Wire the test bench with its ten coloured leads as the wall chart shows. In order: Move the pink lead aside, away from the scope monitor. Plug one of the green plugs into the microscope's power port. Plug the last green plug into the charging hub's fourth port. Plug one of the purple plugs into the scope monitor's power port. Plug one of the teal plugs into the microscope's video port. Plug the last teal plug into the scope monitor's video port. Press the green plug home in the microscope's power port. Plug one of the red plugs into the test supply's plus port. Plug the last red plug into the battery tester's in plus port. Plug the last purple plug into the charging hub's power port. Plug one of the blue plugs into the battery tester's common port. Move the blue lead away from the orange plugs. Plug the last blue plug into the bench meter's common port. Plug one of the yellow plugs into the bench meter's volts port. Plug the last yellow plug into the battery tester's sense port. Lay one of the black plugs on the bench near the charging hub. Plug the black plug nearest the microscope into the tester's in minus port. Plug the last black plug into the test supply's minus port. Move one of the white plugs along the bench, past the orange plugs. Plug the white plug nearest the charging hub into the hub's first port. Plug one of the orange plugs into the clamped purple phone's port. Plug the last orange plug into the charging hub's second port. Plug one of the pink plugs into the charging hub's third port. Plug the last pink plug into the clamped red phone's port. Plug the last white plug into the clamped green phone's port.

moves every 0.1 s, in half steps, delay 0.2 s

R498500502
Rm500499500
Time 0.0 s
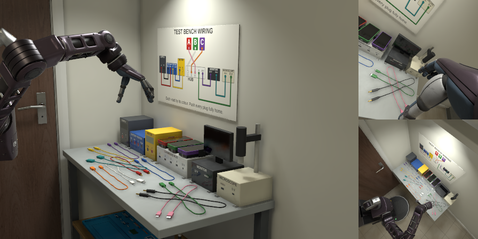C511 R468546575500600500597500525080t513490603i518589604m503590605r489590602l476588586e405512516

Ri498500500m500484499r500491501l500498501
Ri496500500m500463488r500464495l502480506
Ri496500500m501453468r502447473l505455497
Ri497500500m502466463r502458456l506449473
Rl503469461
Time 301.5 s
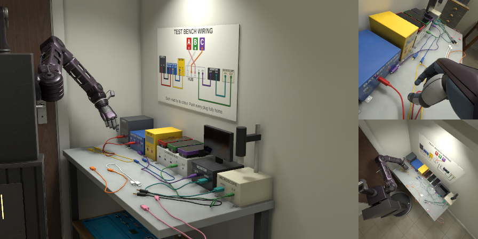C511 R428601718518594528556513418010t513523605i513556605m505536562r492534556l482533550e364509703

R547522464522494486500
R547522466522494486500
R545524468522494486500
R546528474520494488500
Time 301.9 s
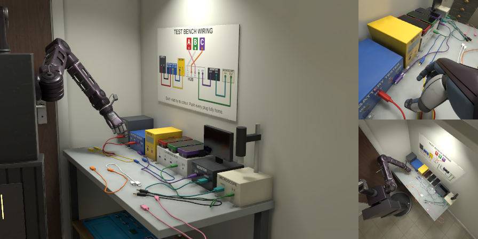C511 R438605712525587543561520423028t513511605i513568605m505536562r492534556l482533550e369511705

R545532480517496491500
R543536491511496494500
R535536500505498495500
R525530504
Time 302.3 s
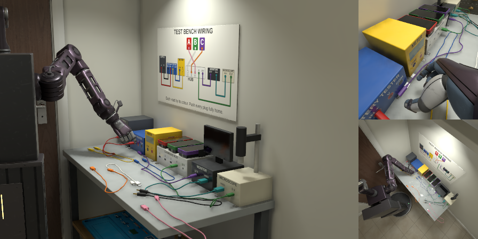C511 R448612708529579555565525429028t513511605i513568605m505536562r492534556l482533550e379517709

R519524505
R511514504
hold
hold
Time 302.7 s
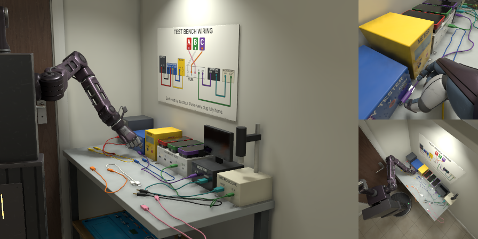C511 R454618709530577556566525429028t513511605i513568605m505536562r492534556l482533550e385525711

hold
R502506502502500500500
R507516505
R509520507
R507520505
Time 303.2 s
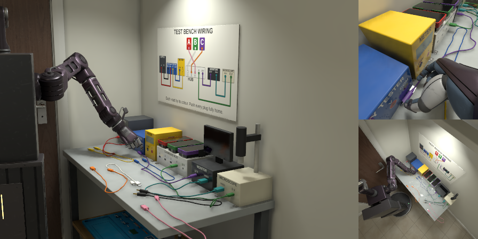C511 R454618710530577556566526429028t513511605i513568605m505536562r492534556l482533550e386526711

R505520503
R502520502
R500516500
R500512498
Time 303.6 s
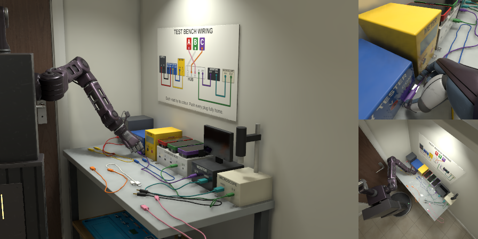C511 R456623711530577556566526430028t513511605i513568605m505536562r492534556l482533550e387531712

R493506495
R487502492
R478500490
R473500486
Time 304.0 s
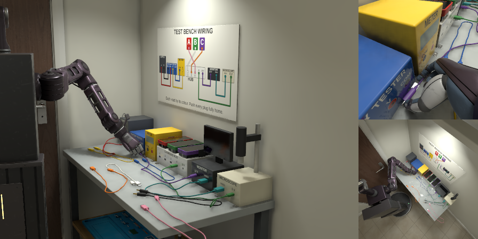C511 R456626711530577556566526430028t513511605i513568605m505536562r492534556l482533550e387534712

R471500485i499500501
R471500483
R469500483
R467500483
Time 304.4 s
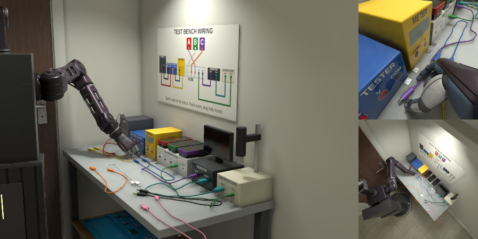C511 R450626708530577556566526430028t513511605i513568606m505536562r492534556l482533550e384534713

R467500483i498501500
R471498485i498501499
R484488489
R499476494500500502500
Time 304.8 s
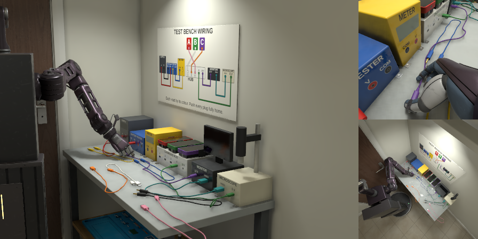C511 R445626705530577556566526430028t513511605i513567606m505536562r492534556l482533550e378534713

R507466495496494503500i501501500e521458494
R509464492492488501500t500505500i501495500e523460492
R509474490486482500500
R507484491482476501500t500505500
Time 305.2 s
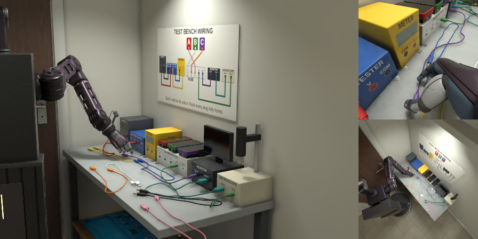C511 R444622704528578556567526430029t513511605i512568605m505536562r492534556l482533550e379529712

R505492491480472501500t500501500i500499500
R505494491480472499500t500507499i501493499m500500499r500500499
R505494491477474498500t500502500i500497500m500501500
R505494491477474498500t500509499i501491499m500500499l500500499
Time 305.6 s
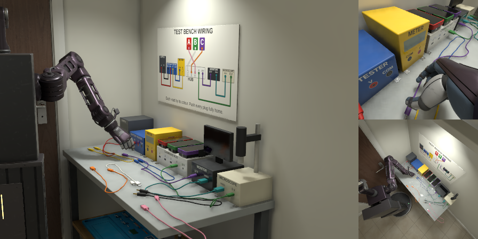C511 R445618702519584550577518439021t513516605i513564605m505536562r492534556l482533550e381525711

R505494491479472497500t500499500i500501500m500500501l500500501
R505494491481472495500
R503494493481474493500i499504501r500500501l500500501
R503496493483478493500
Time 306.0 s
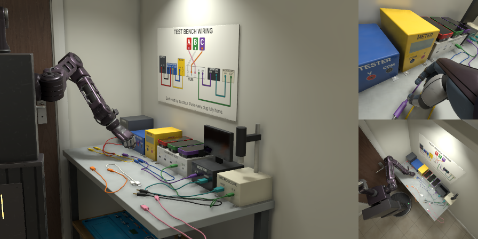C511 R446617700511592538589508456014t513521604i513558605m505536562r492534555l482533550e380526711

R501496494489486496500
R499498496496494499500
Ri500499500
hold
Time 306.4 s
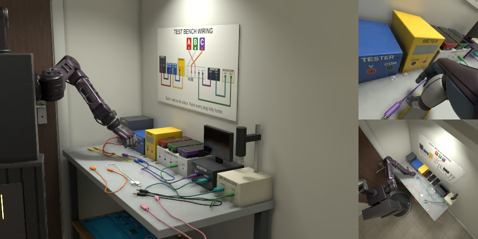C511 R447617698510595530595500468018t513518604i513561606m505536563r492534556l482533551e377530712

hold
R500498500500498500500
R503492504498488502500e516486499
R505482507495468505500e534470496
R508472509491446506500e557458488
R505468507489428508500e572450482
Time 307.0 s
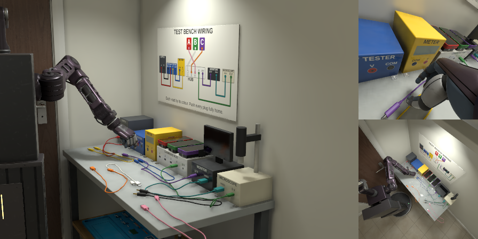C511 R447616699508595529596501471018t513518604i513561606m505536563r492534556l482533551e378529712

R498464502493414507500e585444476
R485464492499408504500e592446466
R473464486505410503500e591452460
R467468485510422500500e582460458
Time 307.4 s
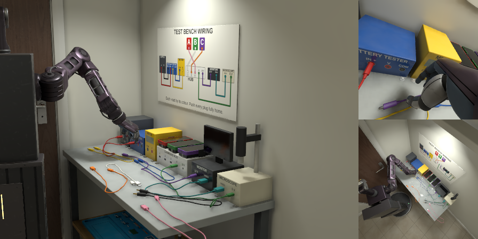C511 R448610701491597522598505518018t513518604i513561606m505536563r492534556l482533551e391519709

R467472487514436500500e569472462
R474480488514456500500e550484471
R485490492508476501500e528492485
R491496497e511498494
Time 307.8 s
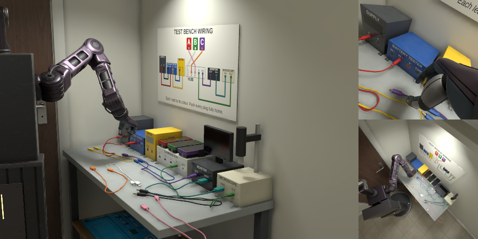C511 R442604698479596519573502568018t513518604i513561606m505536563r492534556l482533551e407511701

Re504500497
hold
hold
R513526506t500495500i500505500e535510488
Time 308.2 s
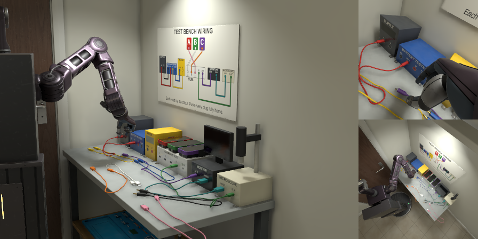C511 R439603697477595520566500576018t513518604i513561606m505536563r492534556l482533551e410509699

R525554514500502500500t500492500i500507500e556528484
R534570519e555546491
R529566517
R516538510
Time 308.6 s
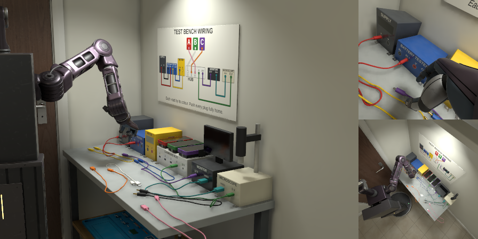C511 R443610699476595520566500575026t513513604i513566606m505536563r492534556l482533551e416512697

R505512503
hold
hold
R503512506512498490500e525520490
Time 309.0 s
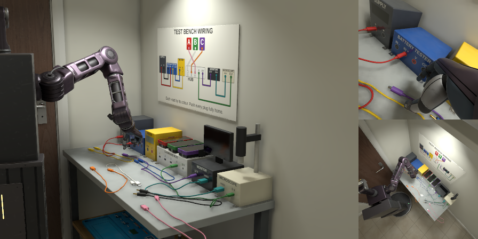C511 R446617701477595520566500575029t513510604i513568606m505536563r492534556l482533551e421519697

R508526511523496480500e552534473
R512536510523498478500e566540460
R510536509517500483500e560538459
R505530503511500490500e542534471
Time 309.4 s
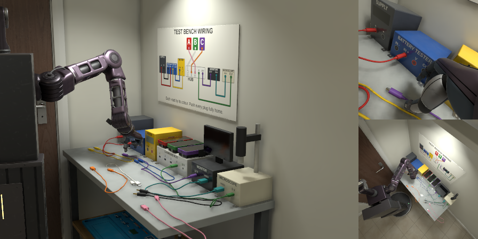C511 R448621703484594529564487575029t513510604i513568606m505536563r492534556l482533551e426522695

R498524500e524524484
R489514506
R480508514
R475506520
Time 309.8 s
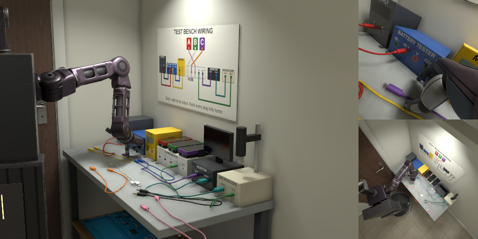C511 R449626704490593535563479574029t513510604i513568606m505536563r492534556l482533551e435529689

R475506520t502497501
R475506520
R474506516t503495502
R477506506t504494502
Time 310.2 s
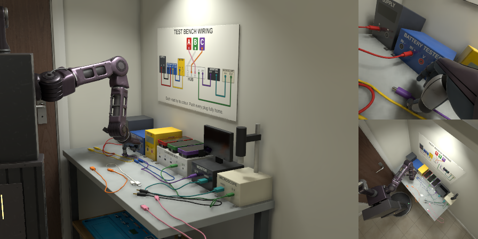C511 R445626707490593535563479574025t510514604i513568606m505536563r492534556l482533551e433528691

R481506493t504492501
R485506482t504490501
R488504478t501501501i500494500
R493490483t498503500i500488500
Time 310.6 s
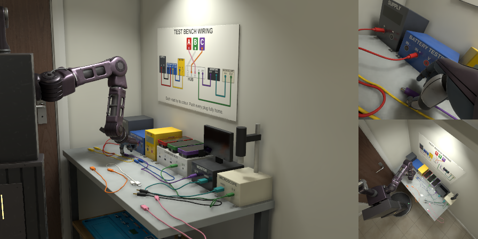C511 R442626707490593535563479574023t513517605i513568606m505536563r492534556l482533551e432528692

R498474490498500502500t497504500e495476497
R509464492491500510500t498505499
R518466489484500515500t500508498i501494498m500500499r500500499l500500499
R526468485479500518500t500502500i500499500m500500499
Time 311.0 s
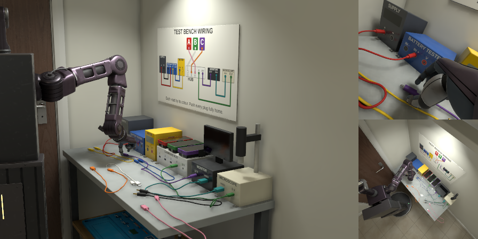C511 R441624705489593535563480575015t513519605i513558606m505536563r492534556l482533551e432527692

R526470485479500518500t500506498i500493498
R517480491t501511497i502487496m500500497r500500498l501500498
R505492495494500503500t500498501i500502501m500500501r500500501l501500500
Rl500500501
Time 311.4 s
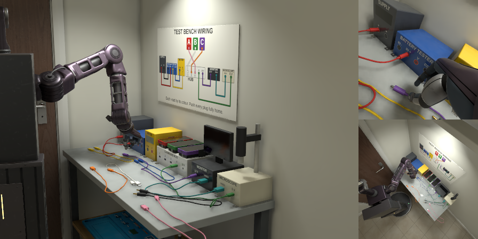C511 R446617701477595521565499576005t513526603i513551604m505536562r492534555l482533550e428516691

Ri498509502
hold
hold
R486518513502498500500
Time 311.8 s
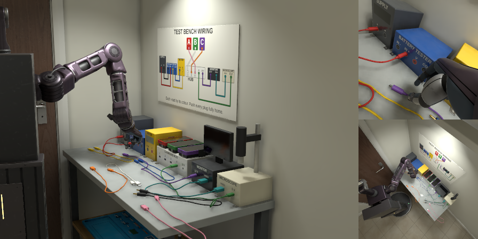C511 R446617701477595520565500576009t513523605i513555605m505536563r492534556l482533550e427515691

R476536524
R478544524500498500500
R486538513
R494530503e517526495
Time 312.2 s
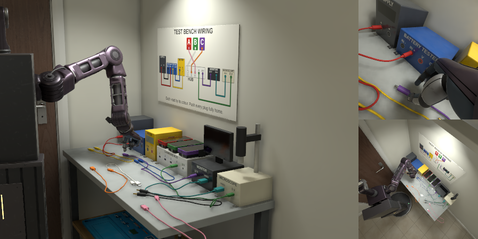C511 R443622704477595520564499577010t513523605i513555605m505536563r492534556l482533550e427518692

R496522501e515520493
R498512500
hold
Rt499506500i500496500
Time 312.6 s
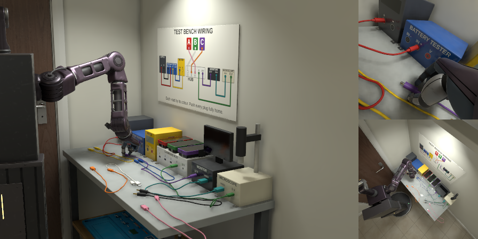C511 R442627705476595520564500577010t513523605i513555605m505536563r492534556l482533550e430524693

hold
Rt499506499i500496500
Rt499508499i500496500
Ri500496500
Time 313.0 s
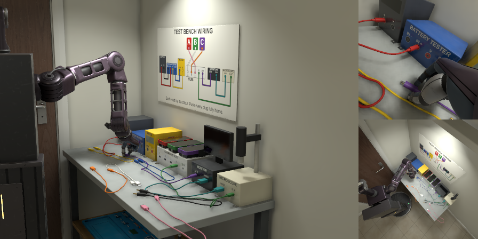C511 R442627705476595520564500577007t513525605i513552605m505536563r492534556l482533550e430524693

Ri501495500
Rt499508499i501495500
Rt499506498i500497499
Rt500510497i501494497m500500498r500500498l500500499
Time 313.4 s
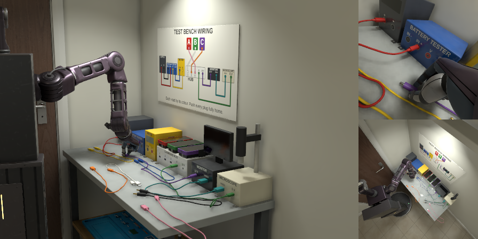C511 R442627705476595520564500577003t514527605i513548606m505536563r492534556l482533550e430524693

Rt500515495i502489495m500500497l501500498
Rr500500497
Rt500515495m500500497l501500498
Rr500500498l501500498
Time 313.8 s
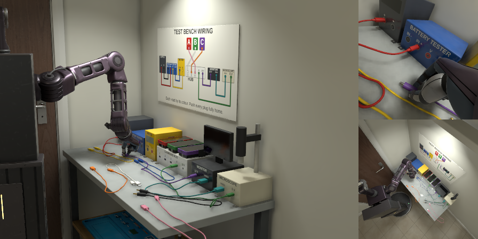C511 R442627705476595520564500577001t514528605i514547605m505537561r492534554l482533549e430524693

Rm500500497r500500498
Rr500500498l500500498
R500502500t501517494i502488495m500500497r500500498l500500498
R497490496t501520493i503485494r499500498l500500498
R492476491t501520492m500500498r499500498
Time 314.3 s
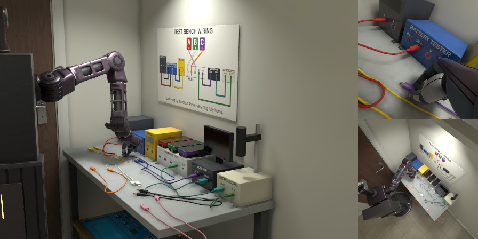C511 R442627705476595520564500577001t514528605i514547605m505537557r492534551l483533546e430524693

R489458484t501517494i500486494m500500498r500501498l500501499
R486446476t503509497i495490496l500501499
R483434472t507507498m500501498
R483428470t507510497r500501499l500501499e474438490
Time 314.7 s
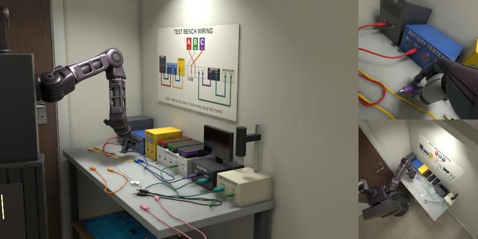C511 R441622703477595520564500577000t510532604i517548606m505537554r492534549l482533544e428520693

R483426470t505513496i502487495e473436484
R485436474t501515494i502486494
R489458484t500517494i502484494r499501499
Rt500518493i503483493
